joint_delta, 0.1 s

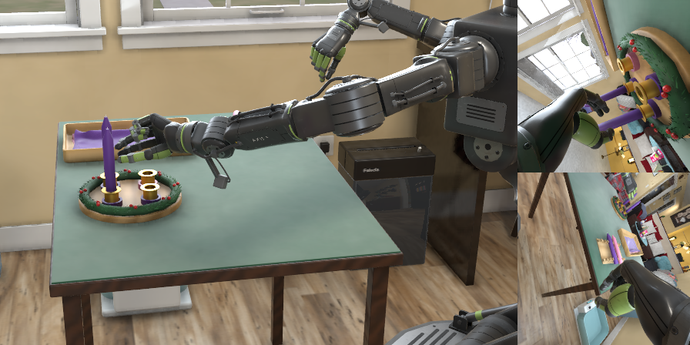R joints 70 28 -48 58 88 -82 -75, 622 -177 101, 24 1 -97, -1 100 0, 5, tips 15 32 124, 16 61 125, 6 44 74, -10 40 66, -22 39 60. L joints 80 87 -101 84 128 13 -112, 547 645 124, 63 73 -28, -77 64 -6, 31, tips 15 -24 124, 24 -70 126, 6 -70 125, -10 -40 66, -21 -40 59. Torso joints 307. Base. Camera -649 1692 720, 58 -72 -38, -78 -63 1

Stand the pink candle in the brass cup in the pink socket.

R500499500499500500500501t501501500i500501500m500500500r500500500l500500500 L511514498527563501432499t500500500i500499500m500499500r500500499l500501501 B500500500
